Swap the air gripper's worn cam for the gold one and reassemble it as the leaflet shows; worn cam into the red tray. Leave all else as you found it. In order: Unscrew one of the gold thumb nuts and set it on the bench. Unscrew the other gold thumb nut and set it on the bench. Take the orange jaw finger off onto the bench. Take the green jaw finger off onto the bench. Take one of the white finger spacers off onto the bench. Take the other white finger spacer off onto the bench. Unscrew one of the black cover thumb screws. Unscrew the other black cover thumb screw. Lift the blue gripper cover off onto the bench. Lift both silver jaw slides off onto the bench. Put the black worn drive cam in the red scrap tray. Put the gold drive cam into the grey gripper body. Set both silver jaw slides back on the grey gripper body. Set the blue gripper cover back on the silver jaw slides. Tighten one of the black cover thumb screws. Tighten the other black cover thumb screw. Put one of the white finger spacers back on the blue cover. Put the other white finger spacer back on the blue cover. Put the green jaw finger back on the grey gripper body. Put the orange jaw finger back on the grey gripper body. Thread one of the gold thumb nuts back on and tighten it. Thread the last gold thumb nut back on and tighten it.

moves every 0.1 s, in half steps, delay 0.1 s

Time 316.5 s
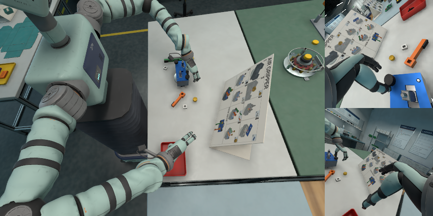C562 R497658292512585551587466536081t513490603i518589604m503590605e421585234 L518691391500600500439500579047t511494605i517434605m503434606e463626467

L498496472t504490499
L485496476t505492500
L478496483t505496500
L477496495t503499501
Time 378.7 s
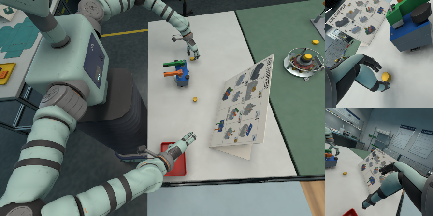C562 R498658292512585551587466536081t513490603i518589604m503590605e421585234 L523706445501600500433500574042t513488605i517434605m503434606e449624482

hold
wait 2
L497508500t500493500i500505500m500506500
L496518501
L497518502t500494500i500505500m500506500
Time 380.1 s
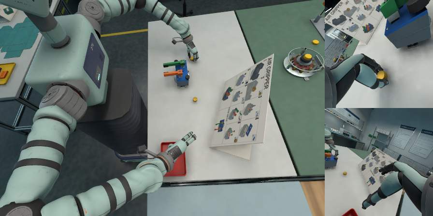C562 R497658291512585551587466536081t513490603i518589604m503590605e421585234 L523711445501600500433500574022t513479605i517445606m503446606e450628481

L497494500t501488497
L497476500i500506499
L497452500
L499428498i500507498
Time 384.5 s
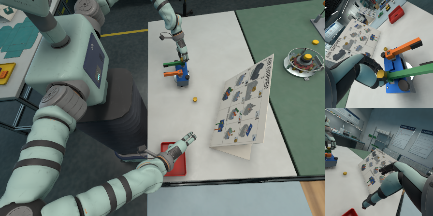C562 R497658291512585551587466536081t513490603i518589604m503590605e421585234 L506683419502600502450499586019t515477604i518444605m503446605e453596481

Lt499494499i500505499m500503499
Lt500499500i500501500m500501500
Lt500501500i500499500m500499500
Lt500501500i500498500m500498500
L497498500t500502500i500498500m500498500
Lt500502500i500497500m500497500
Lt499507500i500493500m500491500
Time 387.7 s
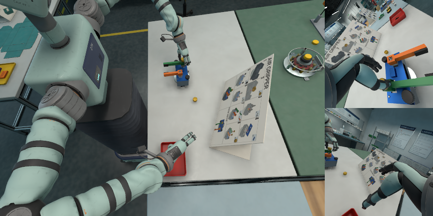C562 R497658291512585551587466536081t513490603i518589604m503590605e421585234 L507682414500600500450500586042t517489605i518435605m503434606e456596478

L525498504t493502500
L523498491t495498500
L517496483t498496500
L508496477t501495500
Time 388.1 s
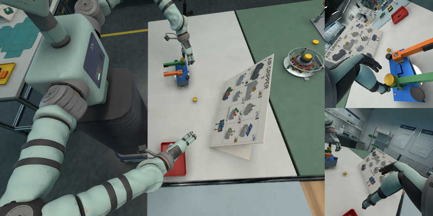C562 R498658292512585551587466536081t513490603i518589604m503590605e422585234 L512682414500600500450500586046t509493605i518435605m503434606e457599478

L500496476t503495500
L489498478t504495500
L481498484
L476498490t506499500e505482494
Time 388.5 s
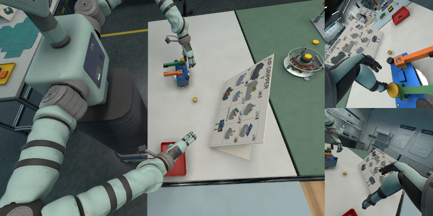C562 R498658291512585551587466536081t513490603i518589604m503590605e421585234 L512682409500600500450500587039t508486604i518435605m503434606e460598474

L472498498t506501500e498482497
L471498511t507503500
L475500520t505506500
L482500527t503508501
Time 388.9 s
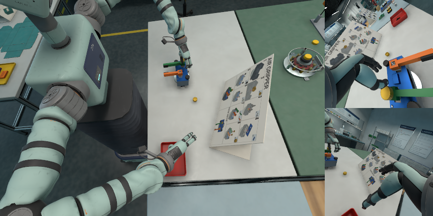C562 R498658291512585551587466536081t513490603i518589604m503590605e421585234 L507682409500600500450500587034t515481604i518435605m503434606e459595474

L494500529t500508501
L505500528t498506501
L512498521t497504500
L518498512t496501500
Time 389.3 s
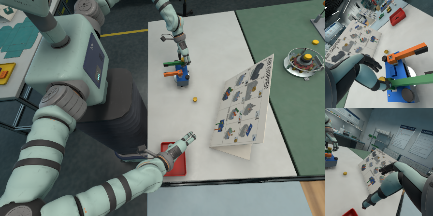C562 R497658292512585551587466536081t513490603i518589604m503590605e421585234 L507682415500600500450500586043t517490605i518435605m503434606e456596478

L522496499t496499500
L522496489t495496500
L517498483t496493500
L511496475t497490499
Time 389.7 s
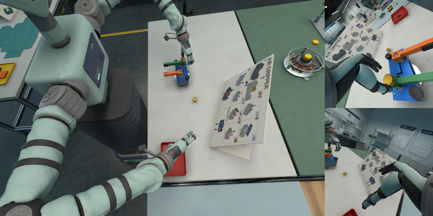C562 R497658292512585551587466536081t513490603i518589604m503590605e421585234 L512682415500600500450500586048t512495605i518435605m503434606e457599478

L503496473t500489499
L491498474t502491499
L482498481e510482486
L476496490t504498500
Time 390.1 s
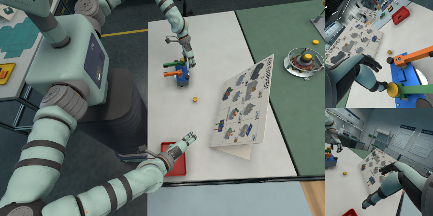C562 R498658291512585551587466536081t513490603i518589604m503590605e421585234 L512682409500600500450500586037t510484603i518435605m503434606e460598474

L473496500t504500501
L475498510t503503501
L478500518t502506501
L484500526t501509501
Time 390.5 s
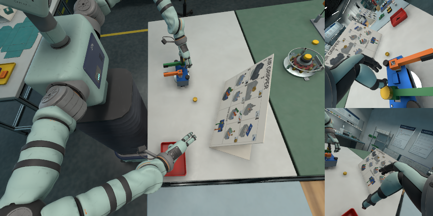C562 R497658291512585551587466536081t513490603i518589604m503590605e421585234 L508682409500600500450500586032t514479603i518435605m503434606e460594474

L493500532t500510501
L504500529t497511501
L513500522t495509501
L522498514t494506500
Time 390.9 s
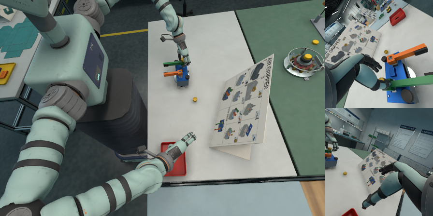C562 R497658291512585551587466536081t513490603i518589604m503590605e421585234 L507682414500600500450500586041t518488605i518435605m503434606e456596478

L525498504t493502500
L523498491t495498500
L517496483t497496500
L509496479t499495500
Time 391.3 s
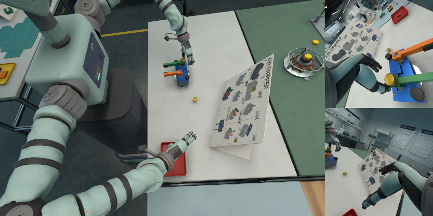C562 R498658292512585551587466536081t513490603i518589604m503590605e422585234 L512682414500600500450500586046t510493605i518435605m503434606e457599477

L500496476t501495500
L489496478t503495500
L481498484e511482487
L476498490t506497500
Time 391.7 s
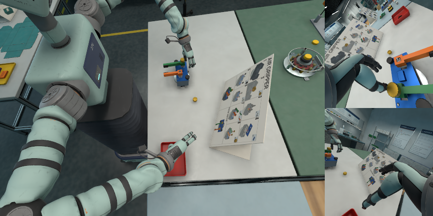C562 R498658292512585551587466536081t513490603i518589604m503590605e421585234 L512682409500600500450500587040t508487604i518435605m503434606e460598474

L472498498t506500500
L473498510t507503500
L475500520t506506500
L482500527t503509501
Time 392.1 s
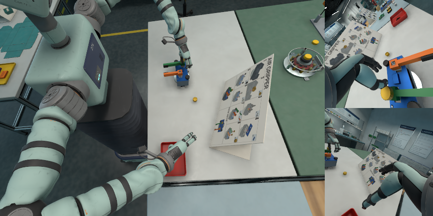C562 R498658291512585551587466536081t513490603i518589604m503590605e421585234 L508682409500600500450500587033t514480604i518435605m503434606e460594474

L493500532t500509501
L504500529t498508501
L507498524t497505500
L496500522t496503500
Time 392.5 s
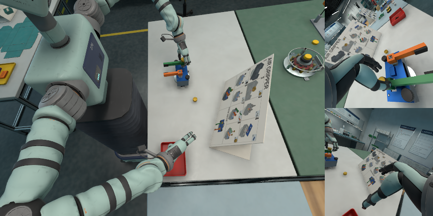C562 R497658292512585551587466536081t513490603i518589604m503590605e421585234 L507682415500600500450500586043t517490605i518435605m503434606e456596478

L488502518t496501500
L491500509t498498500
L495498503t499496500
hold
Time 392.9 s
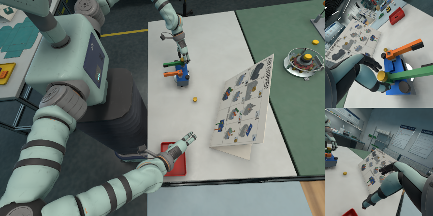C562 R498658291512585551587466536081t513490603i518589604m503590605e421585234 L506683418500600500450500586043t513490605i518435605m503434606e453597480

hold
L506494491
L512492482
L518494487
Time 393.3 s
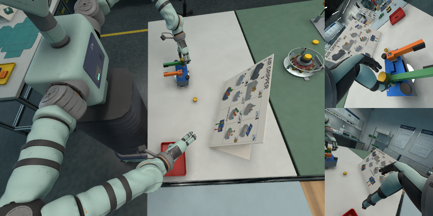C562 R498658292512585551587466536081t513490603i518589604m503590605e421585234 L507682417500600500450500586041t513488605i518435605m503434606e454597480

L521494495
L520496493t499496500
L520498486
L514498478t499492499
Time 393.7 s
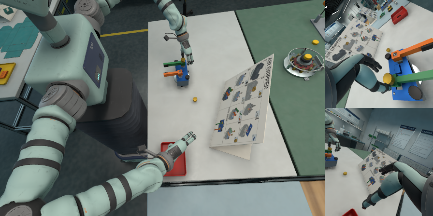C562 R497658292512585551587466536081t513490603i518589604m503590605e422585234 L511682415500600500450500586046t512493605i518435605m503434606e457598478

L505496472t501490499e521490478
L493496473t503493499
L484496477
L476496487
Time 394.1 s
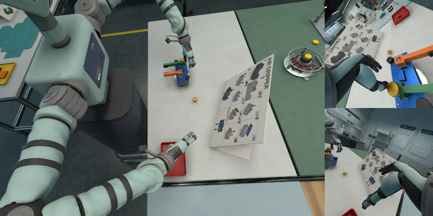C562 R498658291512585551587466536081t513490603i518589604m503590605e421585234 L512682409500600500450500587037t511484604i518435605m503434606e460597474

L474498499t501501501
L475498510t500503501
L477498516t500505501
L485500523t500508501
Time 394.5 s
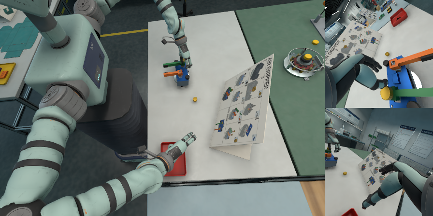C562 R497658291512585551587466536081t513490603i518589604m503590605e421585234 L508682409500600500450500586033t513480604i518435605m503434606e460593473

L491500529t500510501
L500500532t497511501
L510500527t495510500
L520498518t494507500
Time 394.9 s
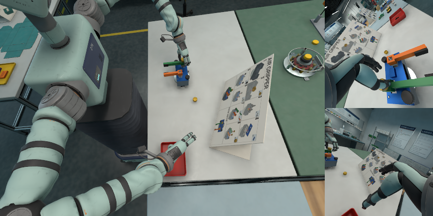C562 R497658291512585551587466536081t513490603i518589604m503590605e421585234 L507682414500600500449500586041t517488605i518435605m503434606e456595477

L525498507t493503500
L523498494t495499500
L518498484t497497500
L511496477t501495500
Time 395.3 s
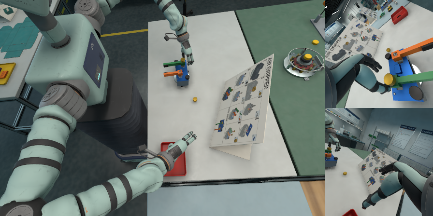C562 R498658292512585551587466536081t513490603i518589604m503590605e422585234 L512682415500600500450500586047t510493605i518435605m503434606e457598477

L503496476t502494500
L492496479t503495500
L484498482t504495500e513482484
L476498487t506497500
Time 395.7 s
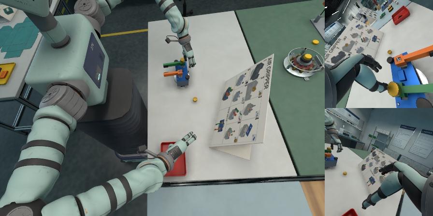C562 R498658292512585551587466536081t513490603i518589604m503590605e421585234 L513682410500600500450500587040t508487604i518435605m503434606e460597474

L472498495t507500500
L470498506t507502500
L473500517t505505500
L481500526
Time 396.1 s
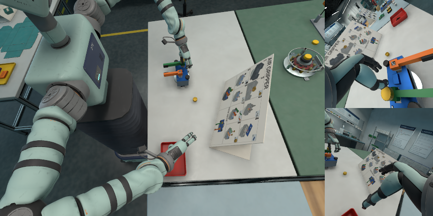C562 R498658291512585551587466536081t513490603i518589604m503590605e421584234 L508682409500600500450500586034t515481604i518435605m503434606e460593473

L490500531t501507501
L502500528t499506501
L511498522t498505501
L518498514t496503500
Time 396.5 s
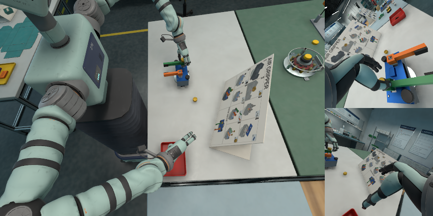C562 R497658292512585551587466536081t513490603i518589604m503590605e422584234 L507682414500600500450500586042t518489605i518435605m503434606e457594477

L521498505t495500500
L520498493t495497500
L521496485t494494500
L515496477t496490500
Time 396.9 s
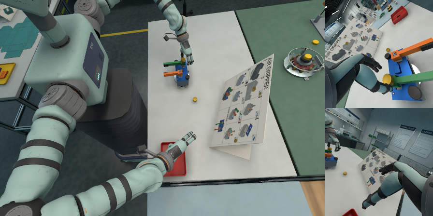C562 R497658292512585551587466536081t513490603i518589604m503590605e422584234 L511682415500600500450500586050t513496605i518435605m503434606e457598477

L505498472t498489499
L494496475t501492499
L485496479t502494499
L476496487t503497500
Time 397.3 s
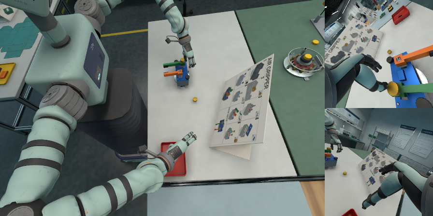C562 R498658291512585551587466536081t513490603i518589604m503590605e422584234 L513682409500600500450500587038t509485604i518435605m503434606e460597474

L473498497t503501501e501478492
L474498509t503504501
L477498516t503506501
L483500524t502509501
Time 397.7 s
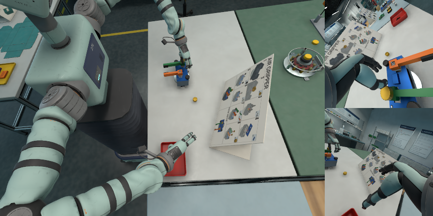C562 R498658291512585551587466536081t513490603i518589604m503590605e421585234 L508682409500600500450500586033t513480604i518435605m503434606e461593472

L489500530t500510501
L500500532t498511501
L508500529t496509500
L501500526t495506500
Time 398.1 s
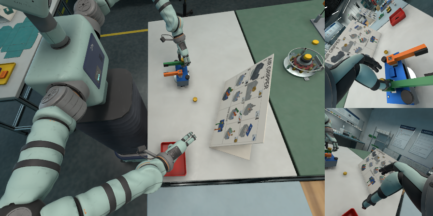C562 R497658291512585551587466536081t513490603i518589604m503590605e421585234 L507682414500600500450500586042t517489605i518435605m503434606e457594477

L491502521t495502499
L490500514t499497500
Lt500495500
hold
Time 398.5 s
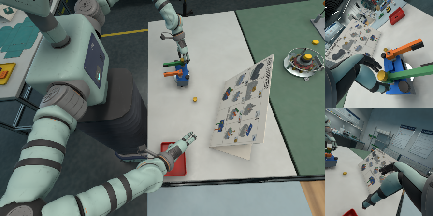C562 R498658292512585551587466536081t513490603i518589604m503590605e421585234 L506683418500600500450500586044t512491605i518435605m503434606e454596480

L497498500
L499498498
L506496491
L512494482
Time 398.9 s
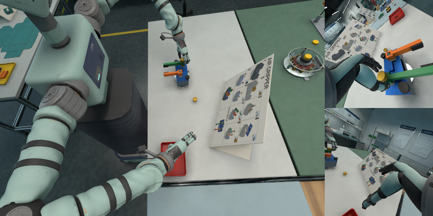C562 R498658291512585551587466536081t513490603i518589604m503590605e421585234 L506683418500600500450500586041t512488605i518435605m503434606e454596480

L517494486
L521496495
L521496492t500496500
L520496486t500494499
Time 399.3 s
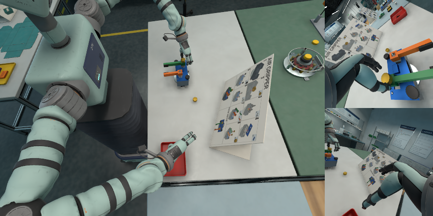C562 R497658292512585551587466536081t513490603i518589604m503590605e421585234 L510683415500600500450500586046t513493605i518435605m503434606e457597478

L514498478t500491499
L506498471t502489499
L495496472t503490500
L484496477t504493500e513478481
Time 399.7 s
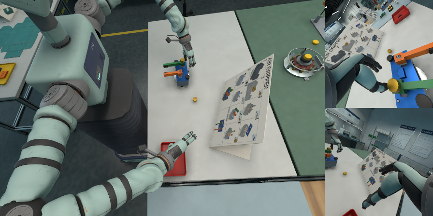C562 R498658292512585551587466536081t513490603i518589604m503590605e421585234 L513683411500600500450500587039t510486604i518435605m503434606e460598474

L475496486e508476487
L473496497t501503500
L474498509t499505500
L477500516t499505501
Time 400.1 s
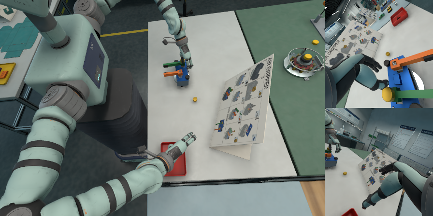C562 R497658291512585551587466536081t513490603i518589604m503590605e421585234 L509682408500600500450500586035t514482604i518435605m503434606e461593472

L485498523t499506501
L491500529t498508501
L502500530t497509501
L508500529t495508500
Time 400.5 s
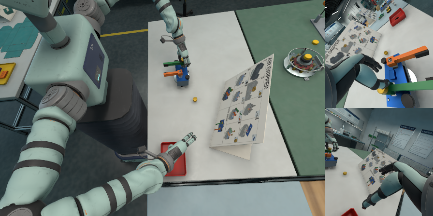C562 R497658291512585551587466536081t513490603i518589604m503590605e421585234 L506683412500600500450500586037t516484605i518435605m503434606e458593475

L501502529t493506500
L493502525500498500500t493503499
L492500513500490500500t498499500
L495500503502480499500t501497500
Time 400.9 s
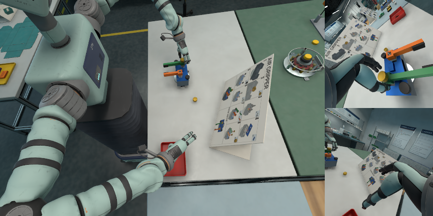C562 R498658292512585551587466536081t513490603i518589604m503590605e422585234 L506683418500600500448500585044t511491604i518435605m503434606e455595479

L494498499502476499500t502496500e523452467
L493494497500474500500e504486492
L496496498498474501500
L500496503500474500500
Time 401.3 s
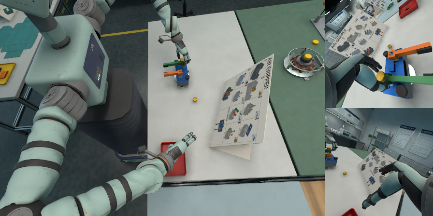C562 R498658291512585551587466536081t513490603i518589604m503590605e421585234 L506683417500600501433500574041t512488605i518435605m503434606e457589475

L499498506500474500500
L500500503500462500500
L498500501500432500500
L500496500499408498500
